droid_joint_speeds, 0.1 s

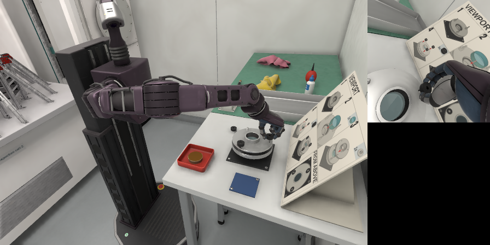R joints 107 15 -115 82 -95 41 -140, 589 52 956, 0 0 -100, 83 56 0, 18, tips 13 25 104, 20 56 105, 5 56 105, -9 35 47, -18 35 43. Torso joints 616. Base. Camera 647 -600 1432, -43 72 -54, 88 46 -10

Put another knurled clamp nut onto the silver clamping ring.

[-0.02, 0.01, -0.01, 0.00, -0.03, -0.02, 0.00, 0.96, 0.000, 0.000, 0.000, 0.000, 0.000, 0.000, 0.000, 0.000, 0.000, 0.000, 0.000, 0.000, 0.000, 0.000, 0.000, 0.001, 0.000, 0.000, 0.00]
